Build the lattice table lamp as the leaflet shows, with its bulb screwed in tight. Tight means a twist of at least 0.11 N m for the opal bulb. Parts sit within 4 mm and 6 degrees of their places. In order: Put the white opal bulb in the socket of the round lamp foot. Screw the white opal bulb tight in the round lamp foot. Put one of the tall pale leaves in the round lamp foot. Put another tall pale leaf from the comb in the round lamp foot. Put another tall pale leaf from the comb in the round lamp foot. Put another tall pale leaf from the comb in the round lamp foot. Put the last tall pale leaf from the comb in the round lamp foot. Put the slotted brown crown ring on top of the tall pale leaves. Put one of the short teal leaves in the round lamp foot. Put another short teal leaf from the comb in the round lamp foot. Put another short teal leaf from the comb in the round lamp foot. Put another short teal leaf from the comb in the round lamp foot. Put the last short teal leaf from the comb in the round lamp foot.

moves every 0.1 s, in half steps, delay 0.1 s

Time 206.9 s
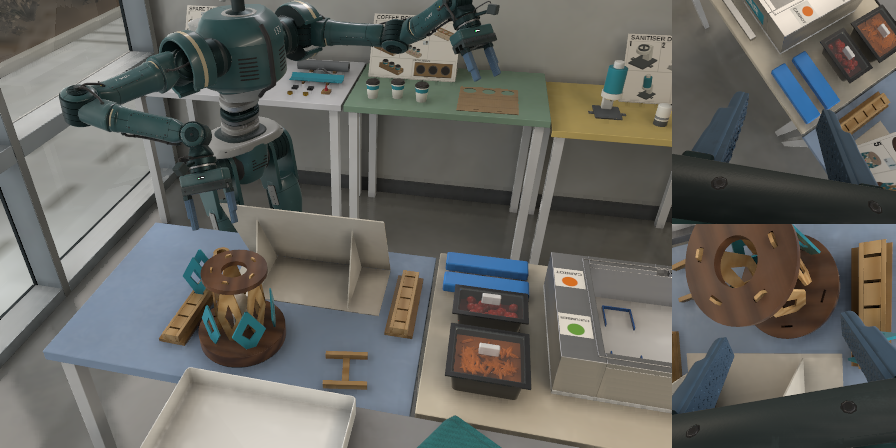C534 R421692544518586452403525508090e339633588 L591631623534576445415499447058e538630707

R491500509512506496500e495484504
R487500508512506496500
R484502508511506498500
R483500507510508497500e483598525 Le500502500
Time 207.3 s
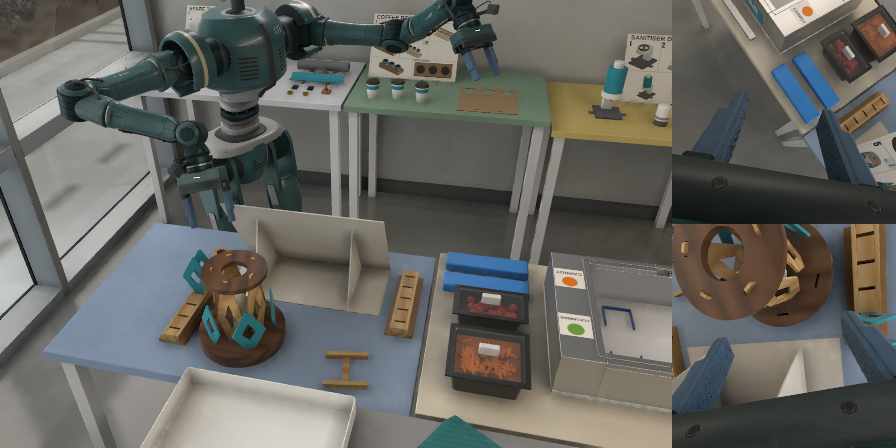C534 R419692546519589459405527514090e338630589 L591631623534576445415499447058e538629707

R479500505510508497500e483638532
R472500505512510496500e475558522
R467498509515512496500
R465504515519512494500
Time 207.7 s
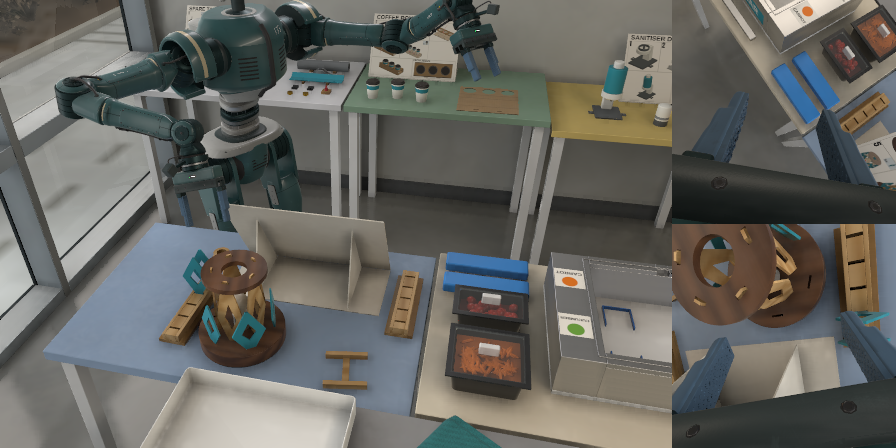C534 R416691545517590459405526517090e336628590 L591631623534576445415499447058e538630707

R466506520520514492500e475628539
R471510524523512492500e475630539
R479512529524510490500e480624535
R493516534525508488500e492616526
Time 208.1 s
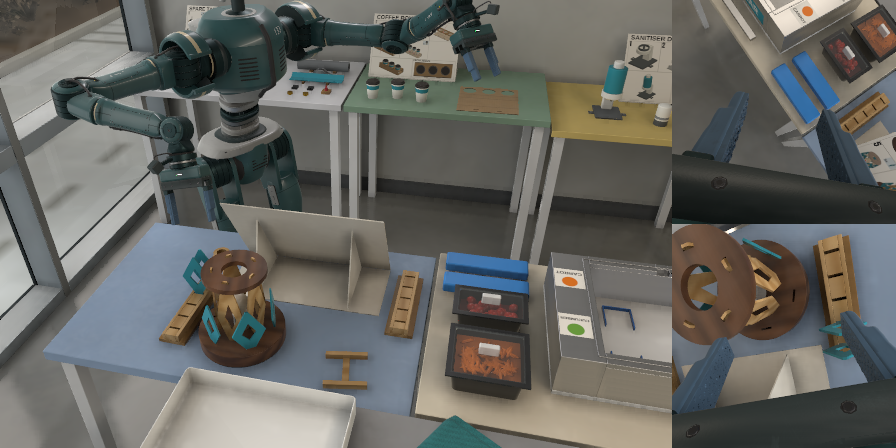C534 R409689543513590459406524523090e332631594 L591631623534576445415499447058e538630707

R505520535524504487500e499602519
R513518534521502488500e504582512
R514512525
R506502512508498496500
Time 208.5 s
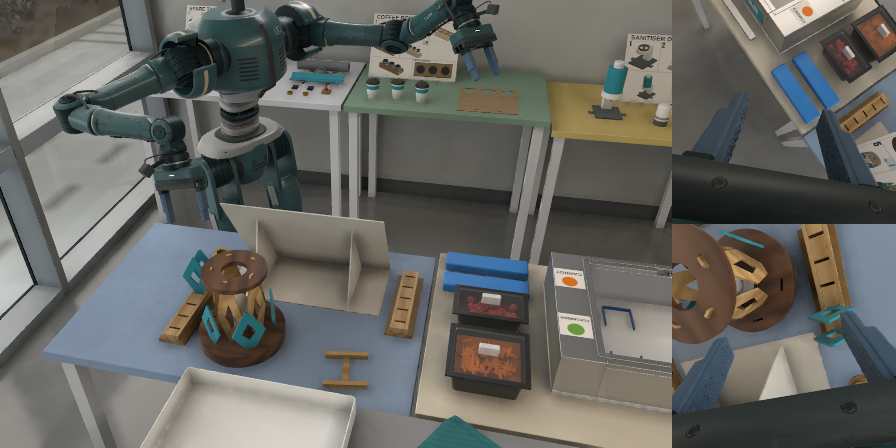C534 R405690547515593467408526530090e329642598 L591631623534576445415499447058e538630707

R496498502503500500500
hold
hold
R501500498
hold
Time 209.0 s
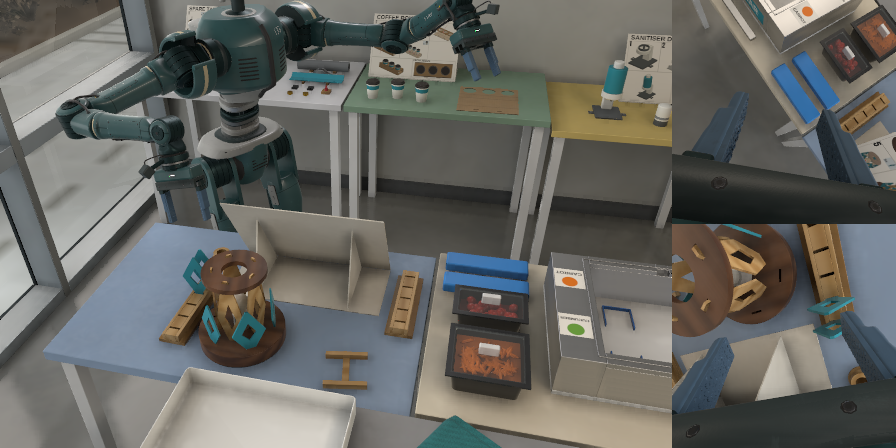C534 R405690548516594469408526531090e330646599 L591631623534576445415499447058e538630707

R501498498
R509484484
R516468467497500500500e518456471
R523454450494498501500e524436463
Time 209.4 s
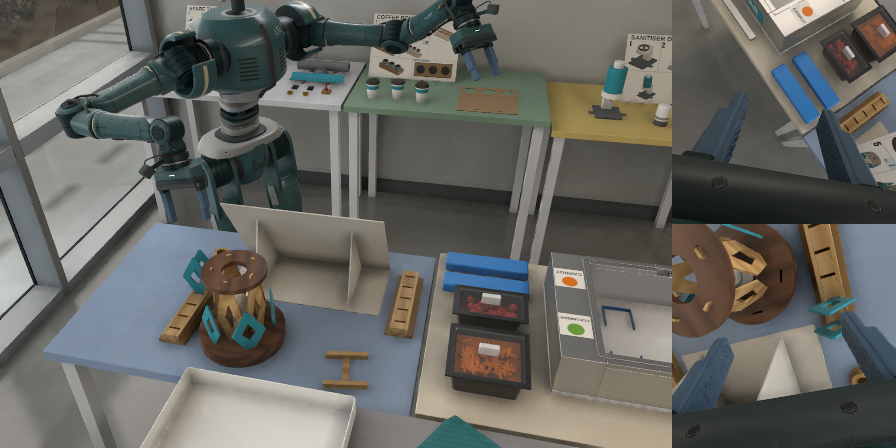C534 R405690547516594469408526531090e330644598 L591631623534576445415499447058e538630707

R529446442494498501500e532436459
R535438434494498501500
R536436432496498499500
R536436432496498499500
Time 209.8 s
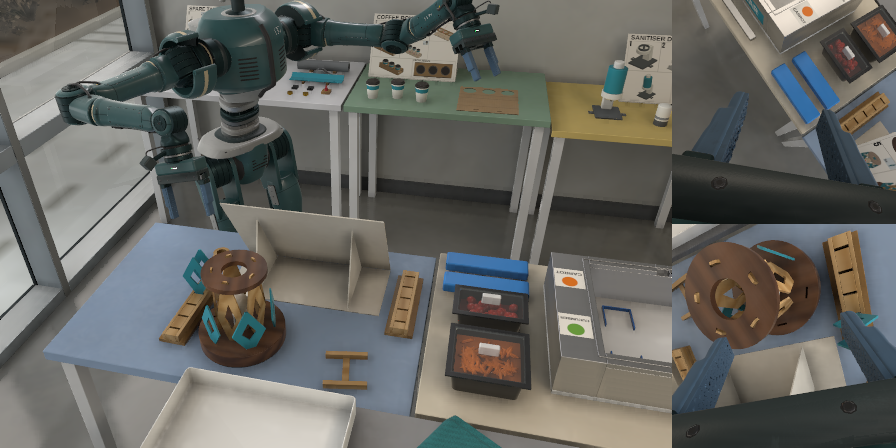C534 R412678534516593466408526529090e337631590 L591631623534576445415499447058e538630707

R533436433494498501500
R532438434493498500500
R531442439493498500500
R527452448494498501500
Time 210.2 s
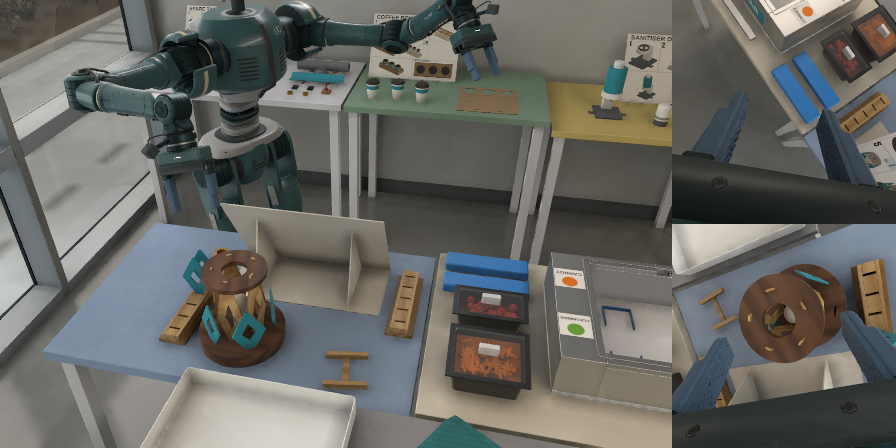C534 R419664520516592463407527526090e348621583 L591631623534576445415499447058e538630707

R522462459
R511480478
R503492492
R498498499498500499500
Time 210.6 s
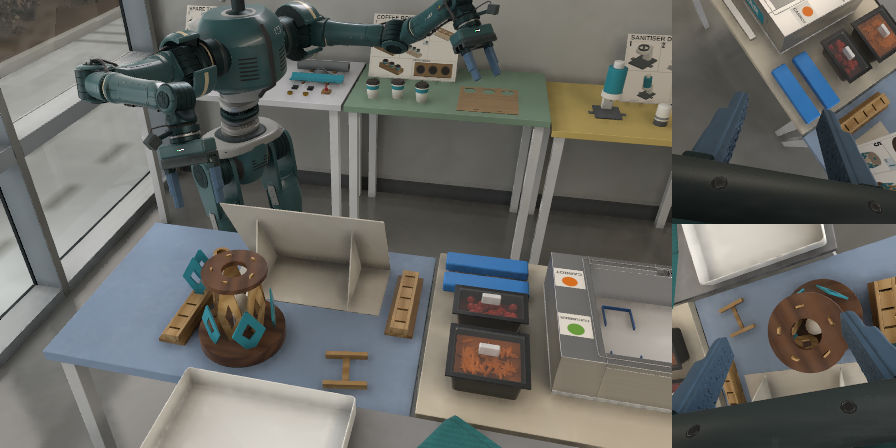C534 R424656511516591461407527525090e356615579 L591631623534576445415499447058e538630707

hold
Re498510499
Re501518496
Re502524494
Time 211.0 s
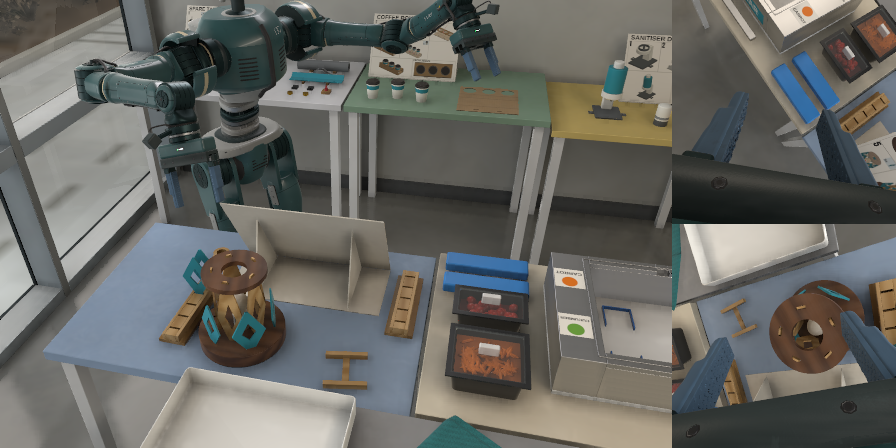C534 R423656511517590461407528524090e356616579 L591631623534576445415499447058e538630707

Re501524496
Re500524497
Re503522495
Re503524495
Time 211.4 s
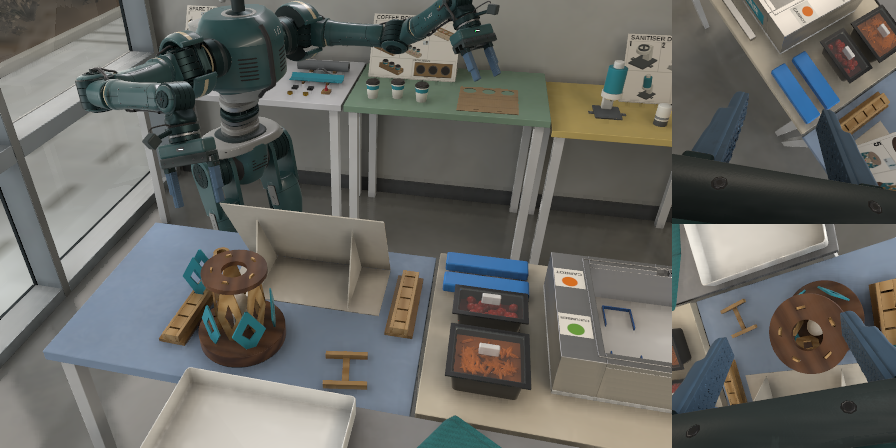C534 R423656511517590461407528524090e356621579 L591631623534576445415499447058e538630707

Re502524497
Re506520495
Re506522495
Re506524495
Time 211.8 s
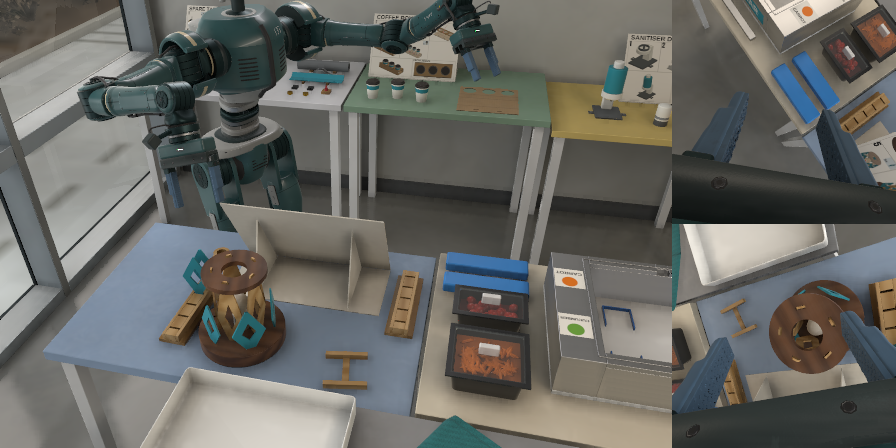C534 R423656511517591461407528524090e357626578 L591631623534576445415499447058e538630707

R500500500e506524495
Re508524496 Le502502501
R500500500499500502500e510526497 Le502500501
Re512526496
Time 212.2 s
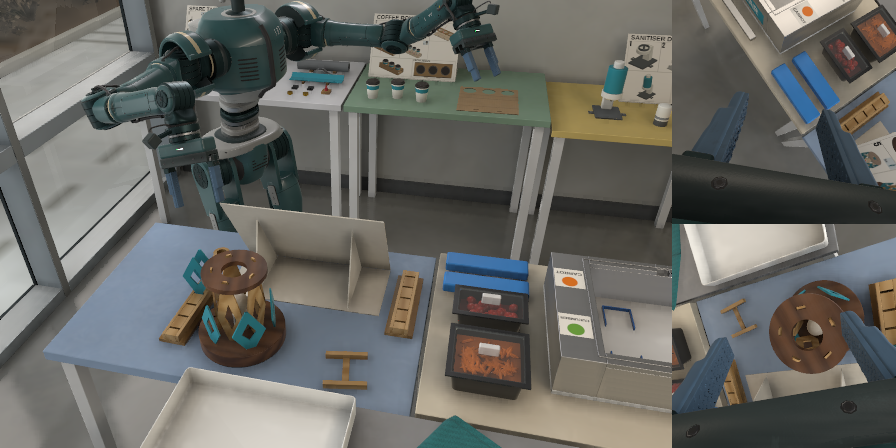C534 R423656511517591461407528524090e358631577 L591631623534576445415499447058e538630707

Re512526496
R501500498e511526498
Re514528498
Re518536498
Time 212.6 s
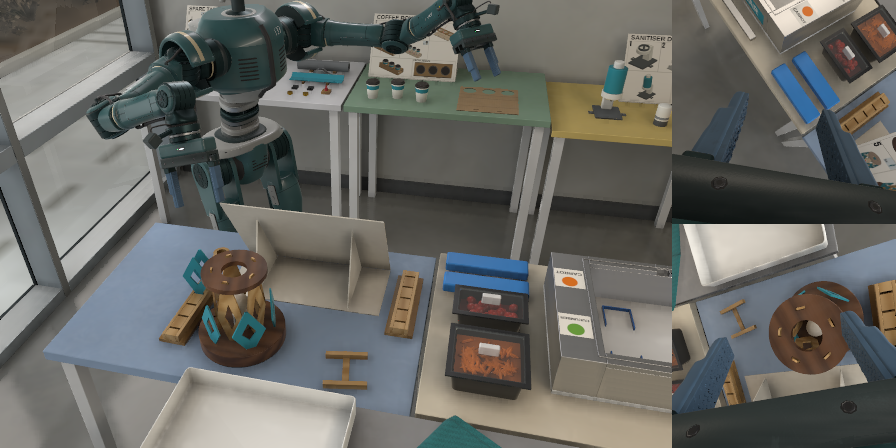C534 R423656511516590461407527524090e361636576 L591631623534576445415499447058e538630707

Re521536498
R500500500e523536499
R500498500e528536498
Re524532500
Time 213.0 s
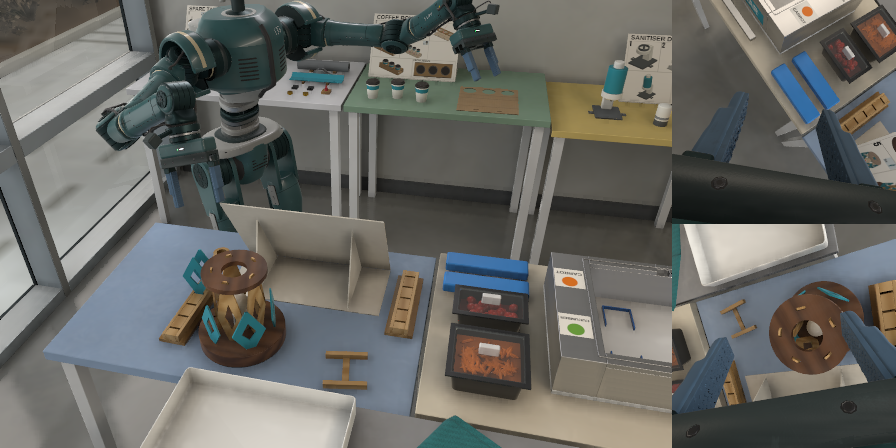C534 R423656511517590461407528524090e365644576 L591631623534576445415499447058e538630707

hold
hold
R521502512508502496500
R542506524517504490500
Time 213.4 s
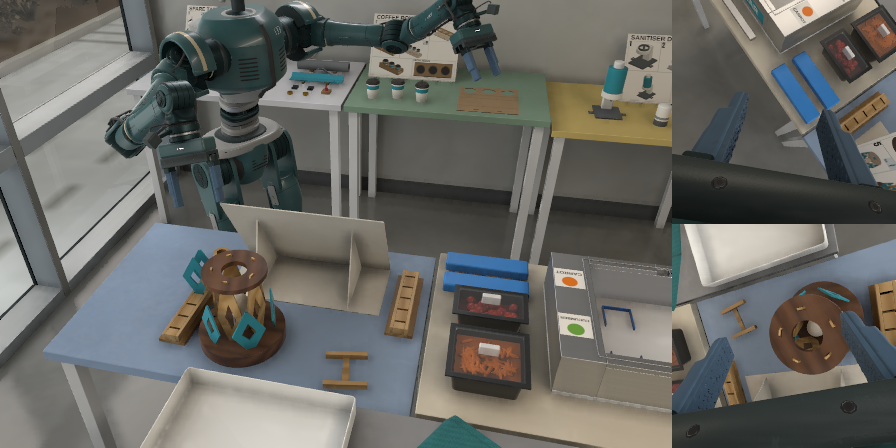C534 R423656511517591461407527524090e368648576 L591631623534576445415499447058e538630707

R554514541522504483500
R552522554525502478500e498510503
R545536564524500473500
R534550566519500469500e462544522
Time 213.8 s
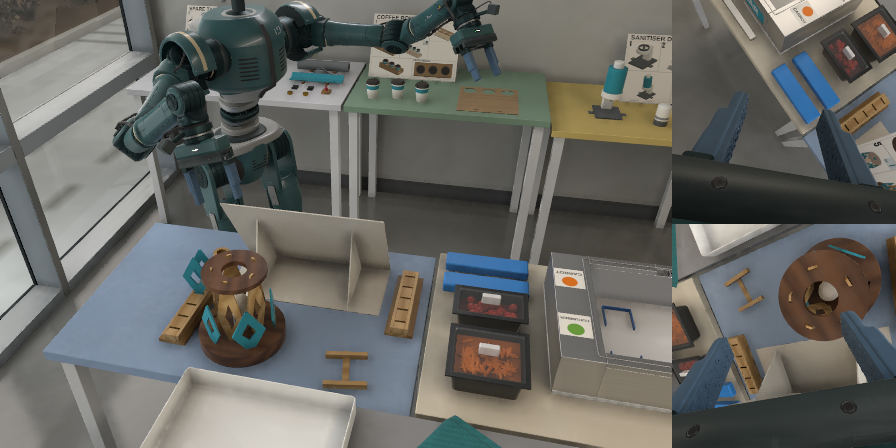C534 R434659519526593474411534531090e372649575 L591631623534576445415499447058e538630707

R524570566515498469500e446558535
R511580561508498471500e428554547
R492580556501498478500e419542553
R478576553496496485500e430554561
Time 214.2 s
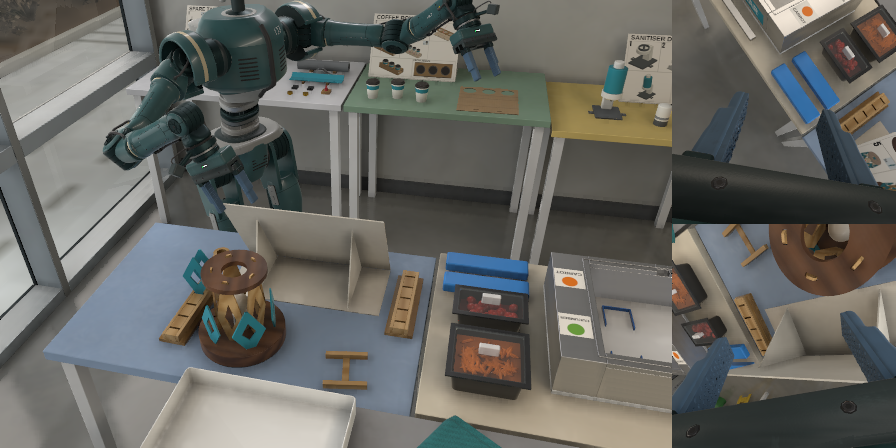C534 R439672533546587484420549535090e361660582 L591631623534576445415499447058e538630707

R459572552493496490500e445572574
R441572552491498496500e443568587
R427568551486500502500e439552594
R423562551484502506500e441542601
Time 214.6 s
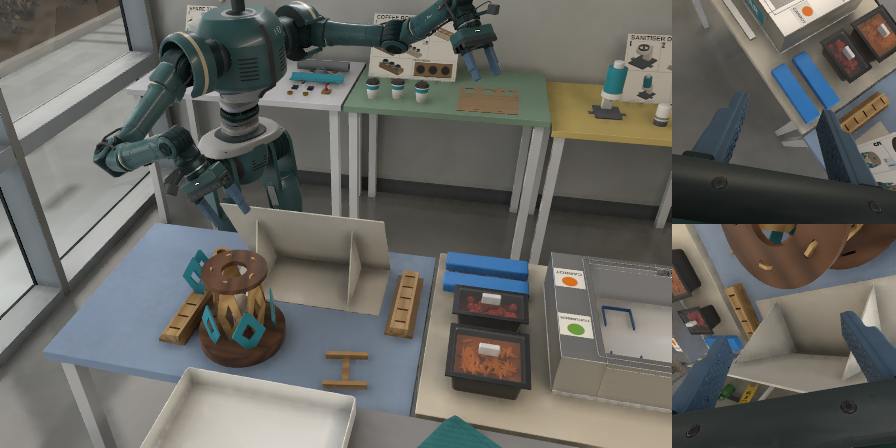C534 R431688544554582480424557530090e347673598 L591631623534576445415499447058e538630707

R420562551484502508500e448538608
R424564549486502510500
R427570549483506510500
R432576548482508512500
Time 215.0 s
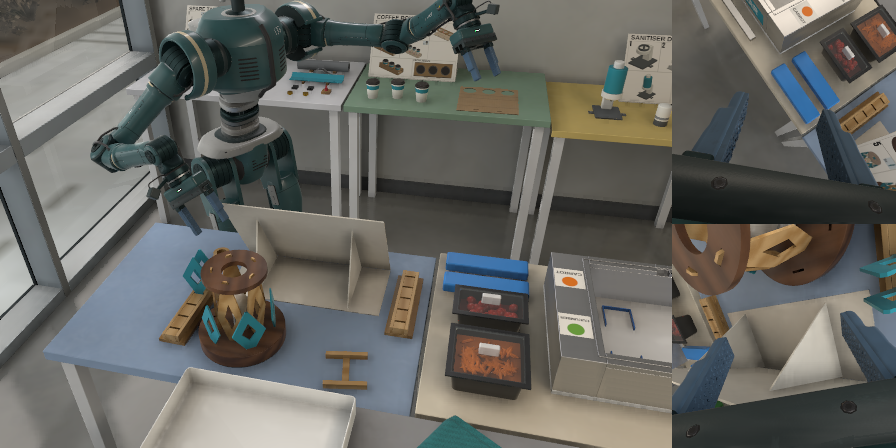C534 R414701555550581469422557524090e335681621 L591631623534576445415499447058e538630707

R442578547482510512500
R454576544485510511500
R466564537488510511500
R478548528491508509500
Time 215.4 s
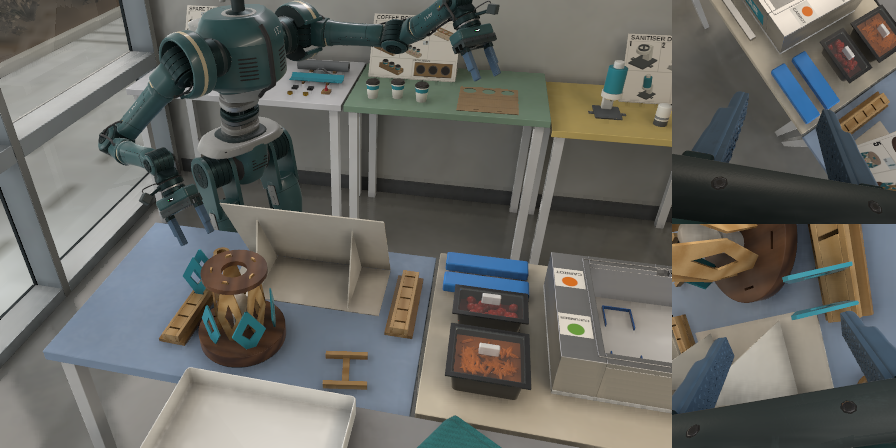C534 R401717565540580456419554523090e332685646 L591631623534576445415499447058e538630707

R487528518495506507500
R495512507
R502502501
hold
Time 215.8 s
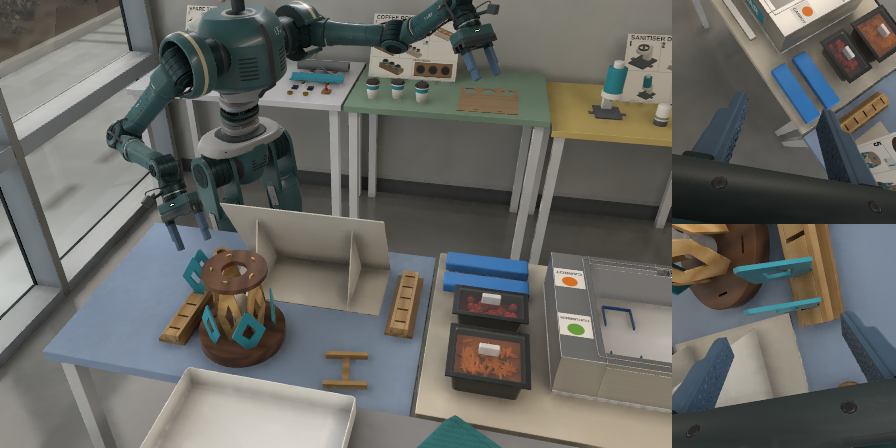C534 R398724569535580450417551524090e333686656 L591631623534576445415499447058e538630707

R500502500500500500497
R504516491
R509536480
R516550470e520520475
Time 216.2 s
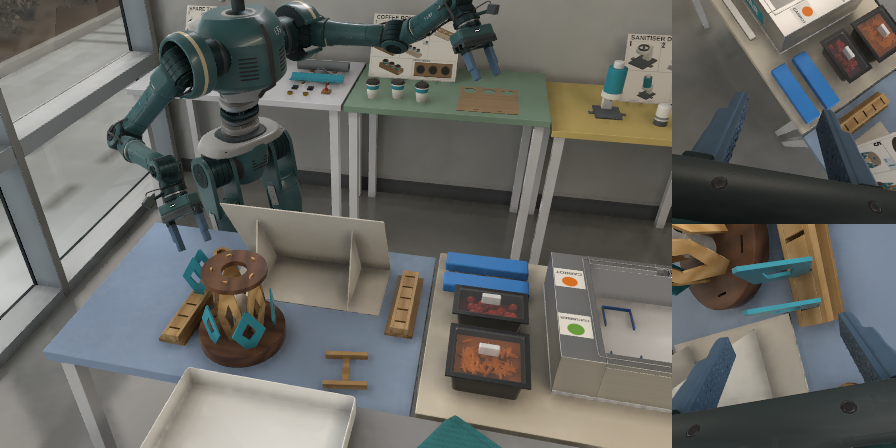C534 R399725568535580450417551524087e334687655 L591631623534576445415499447058e538630707

R521558466500500500496e525522471
R521550471e525522476
R515536479e520516482
R508520489e511510491
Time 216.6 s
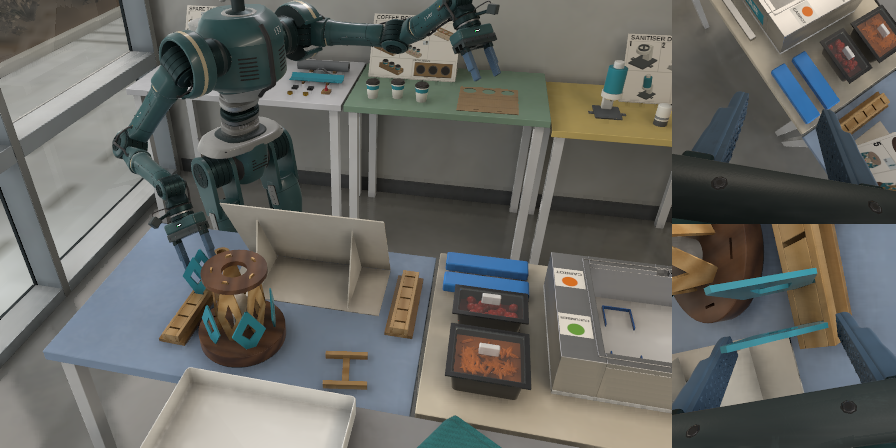C534 R402735562535580451417551524083e339691650 L591631623534576445415499447058e538630707

Re504504498
R500502500
R500500500500500500460
R500500500500500500460
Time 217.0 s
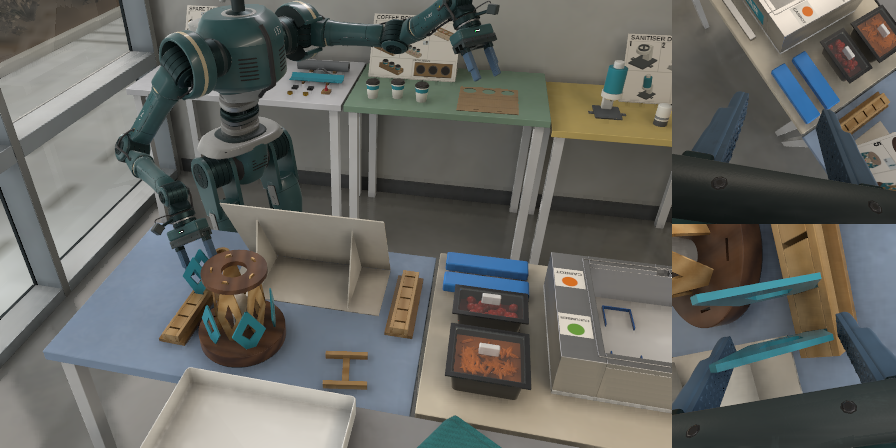C534 R404739560535580450417551524083e340692648 L591631623534576445415499447058e538630707

R500500500500500500460
R500500500500500500460
R500500500500500500490
R500500500500500500490
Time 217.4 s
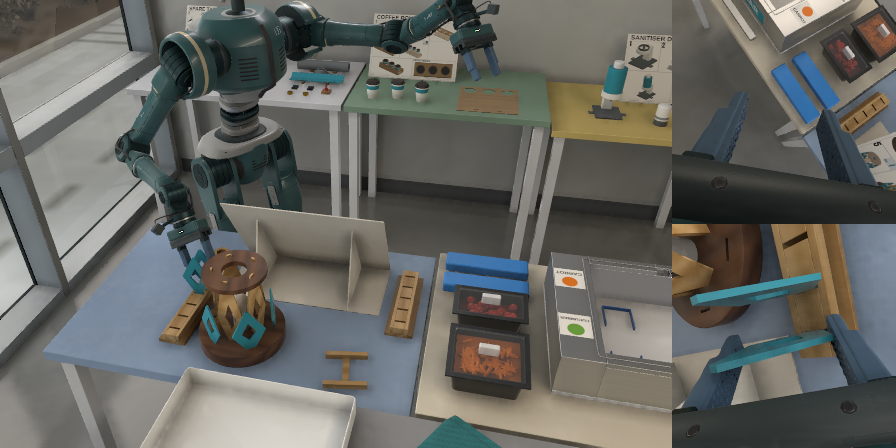C534 R404739560535580450417551524069e340693648 L591631623534576445415499447058e538630707

R500500500500500500490
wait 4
R500472500
R502446501
R508434503500490500500
R514438505499478502500e467470467
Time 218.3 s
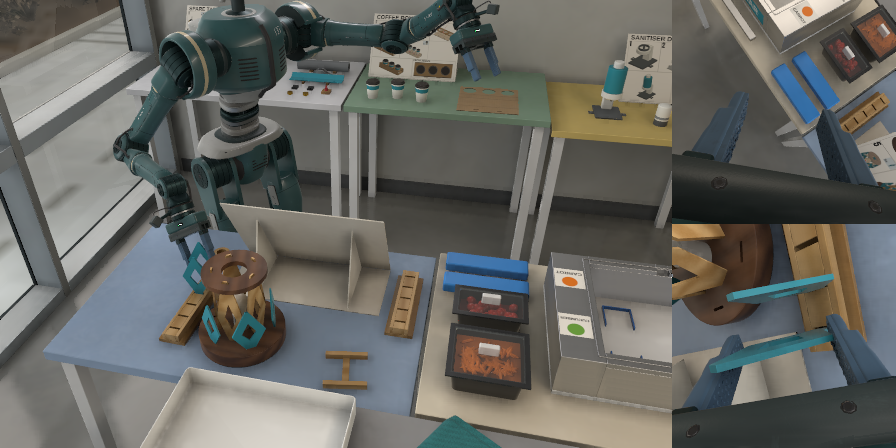C534 R404732561535580451417551523069e340692648 L591631623534576445415499447058e538630707

R518442503497470500500e462462456
R523444502498466499500
R527448497498462499500
R525458493497462500500
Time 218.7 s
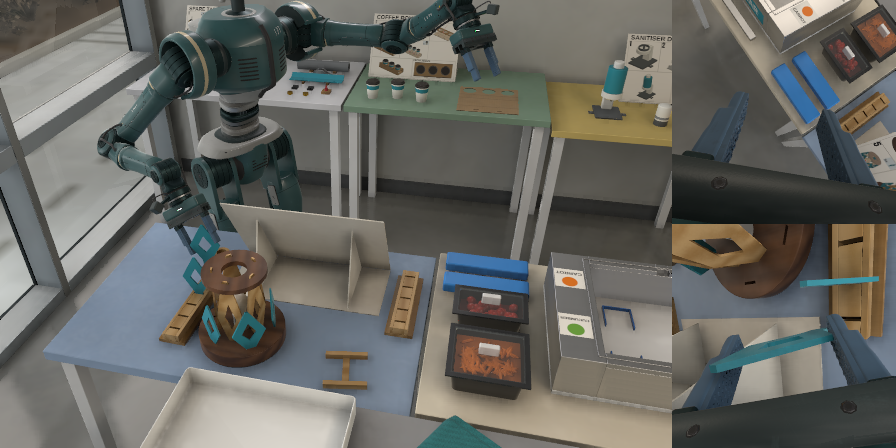C534 R408719561545579458414551503069e333685639 L591631623534576445415499447058e538630707

R523468485498462499500
R525478476498462499500
R525492464498462499500
R524504456498460499500
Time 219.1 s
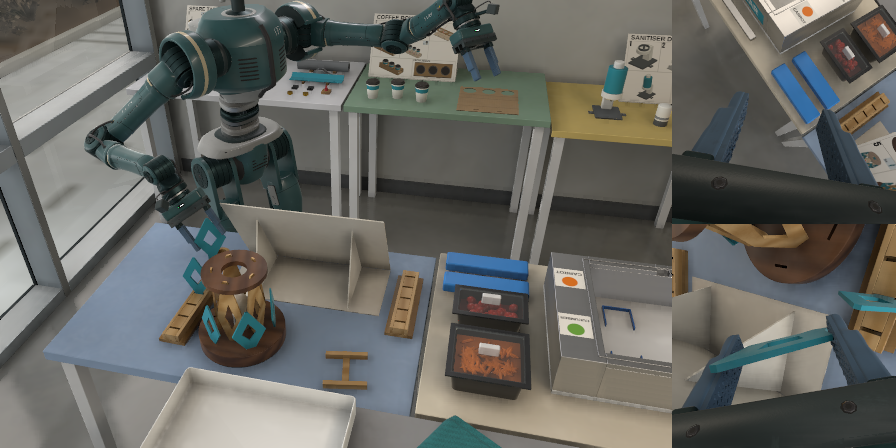C534 R414713557555578472417551478069e330678627 L591631623534576445415499447058e538630707

R519518452500460500500
R515526452500462500500
R510534448498464499500
R505540447498464499500
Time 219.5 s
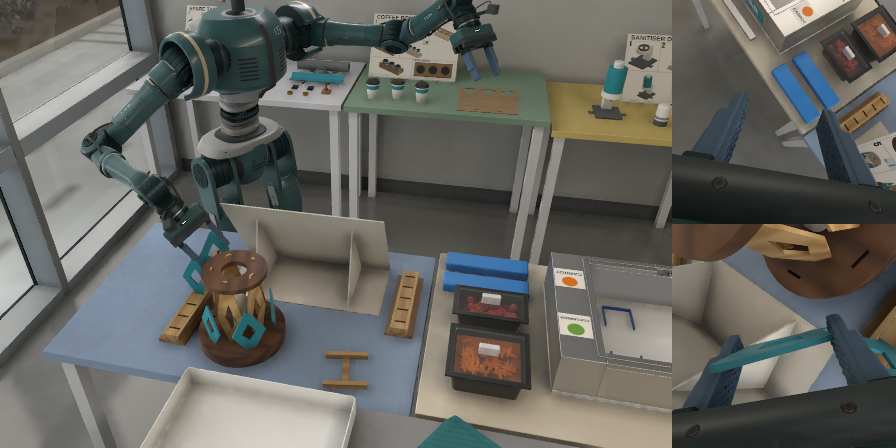C534 R418717546561578489427551455069e334673612 L591631623534576445415499447058e538630707

R501544450499462502500
R500546448499462502500
R499542450499464502500
R500534456500466500500
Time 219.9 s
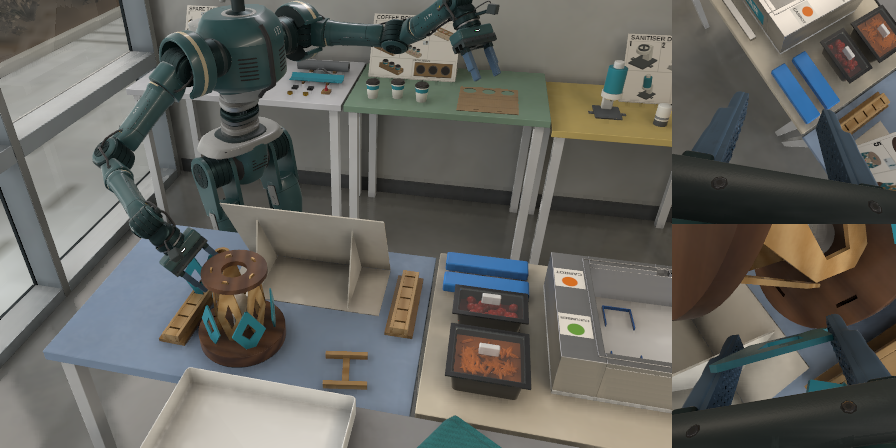C534 R418727536562578506442551437069e346674599 L591631623534576445415499447058e538630707

R500522466497472500500
R501510478497482500500
R500504490499490502500
hold
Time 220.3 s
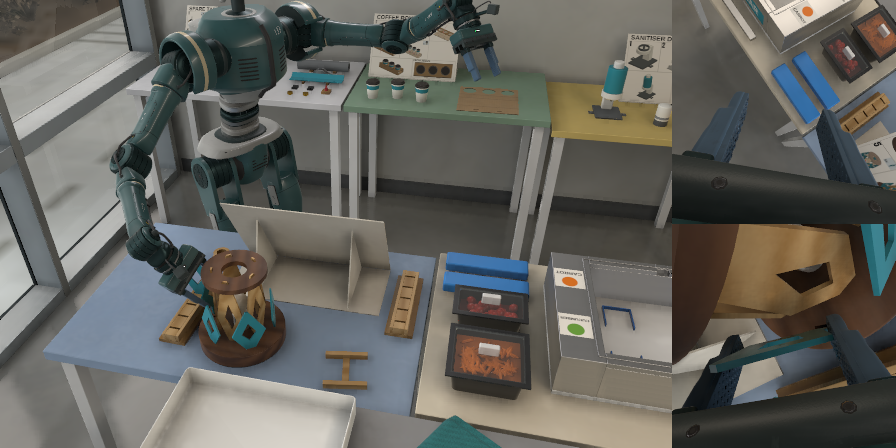C534 R418731530560578517454551427069e360674591 L591631623534576445415499447058e538630707

hold
hold
R501502498
R504504498
R503508500
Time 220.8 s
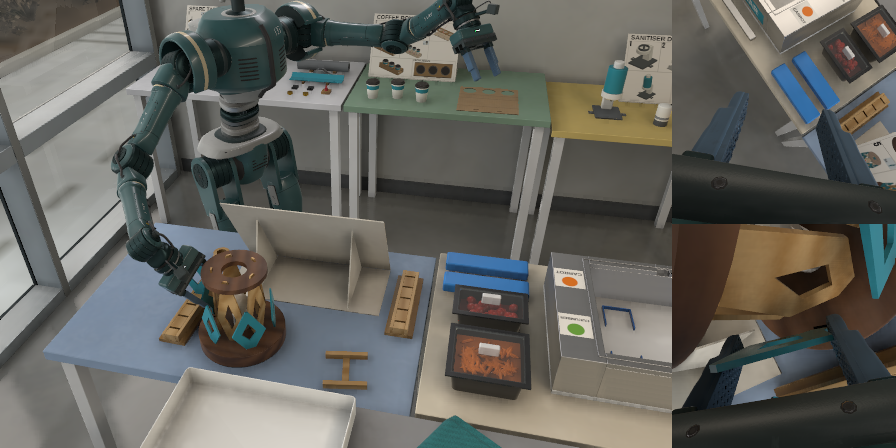C534 R418731529560578517455551427069e361674590 L591631623534576445415499447058e538630707

R503510500
R500510500
R500512500
R500512500
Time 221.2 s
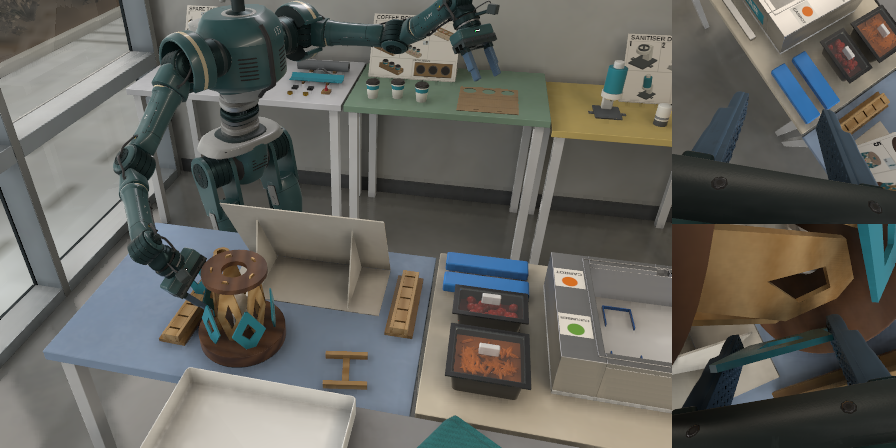C534 R419733529560578517455551427069e363674590 L591631623534576445415499447058e538630707

R500512500
R500512500
R500512500
R500510500
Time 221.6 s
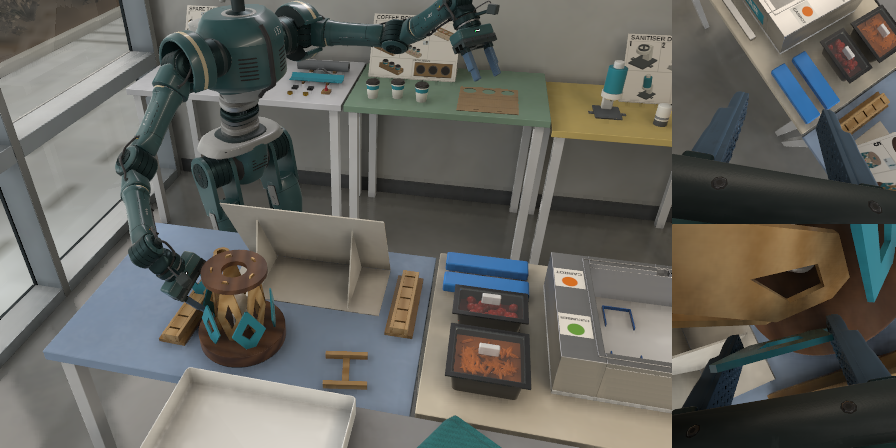C534 R419736529560578517455551427069e364675590 L591631623534576445415499447058e538630707

R500510500
R500512500
R500512500
hold
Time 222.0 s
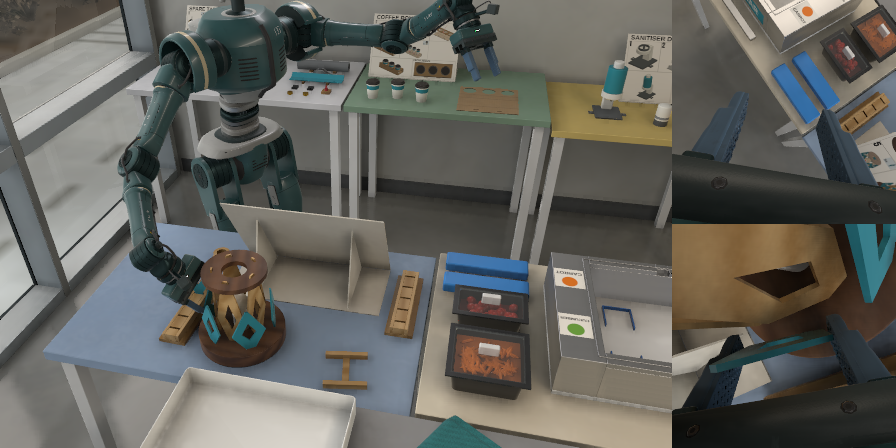C534 R419738529560578517455551427069e365676590 L591631623534576445415499447058e538630707

hold
hold
R500504500500500500514
R500504500500500500512
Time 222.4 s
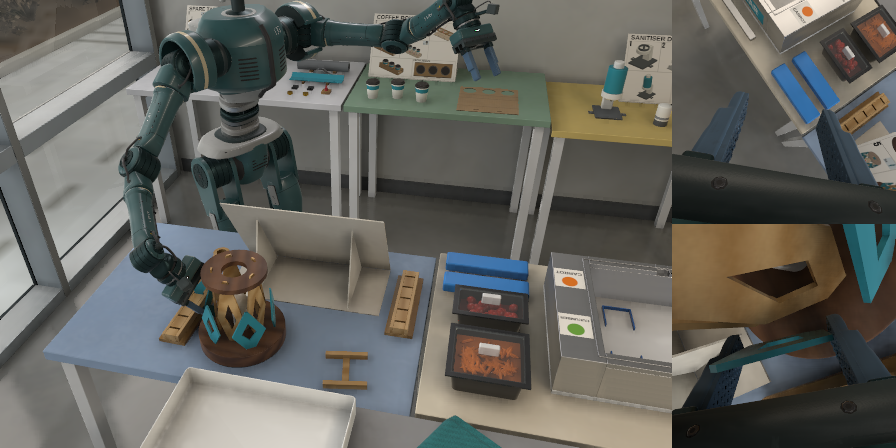C534 R419739529560578517455551427069e366676590 L591631623534576445415499447058e538630707

hold
hold
R497494498
R485478494
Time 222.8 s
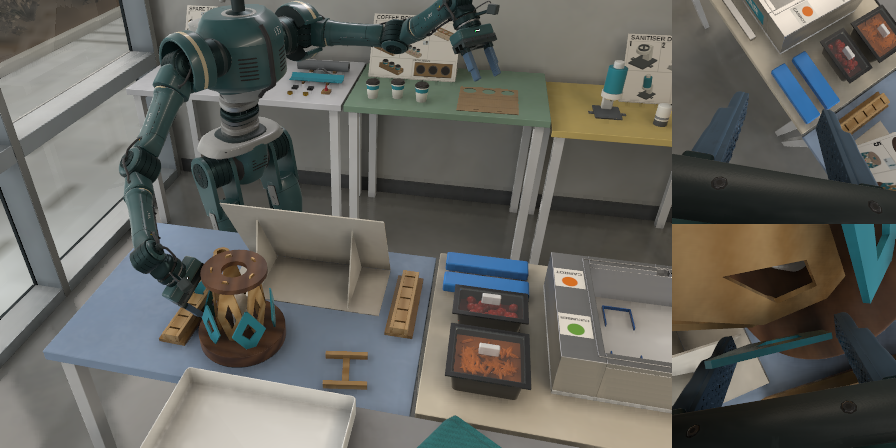C534 R419739529560578517455551427081e366676590 L591631623534576445415499447058e538630707

R471464492498500499500
R463460496493500500500
R463468503487498501500
R464474513482496497500e435494533
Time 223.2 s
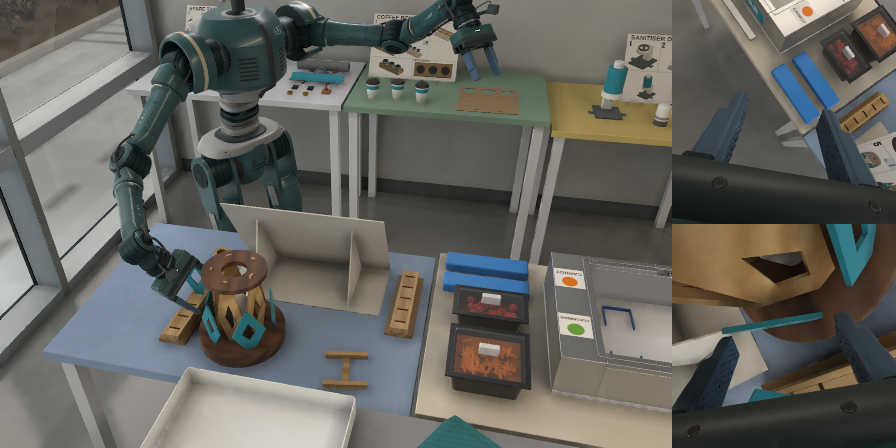C534 R413732528560579514455548425081e360673590 L591631623534576445415499447058e538630707

R464482523476494495486e429498545
R464488531470492494500e423496553
R468490531467492494466
R469492530466494496500
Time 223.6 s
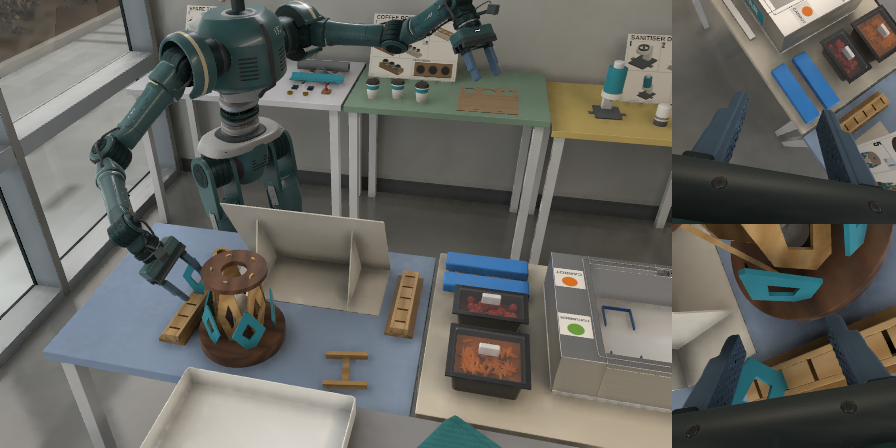C534 R405728533562579502460534415064e345672599 L591631623534576445415499447058e538630707

R468492531466496496467
R463488538467494491500
R458486546470492486483
R452484554475490480500
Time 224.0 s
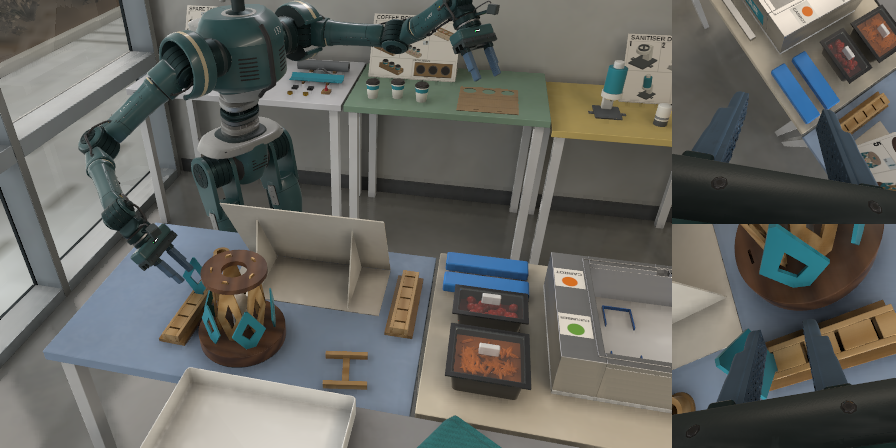C534 R398726541566574485464513407028e332672614 L591631623534576445415499447058e538630707

R451482559477490477500
R454484558479490478500
R461488551481490479500
R475496536484494484500
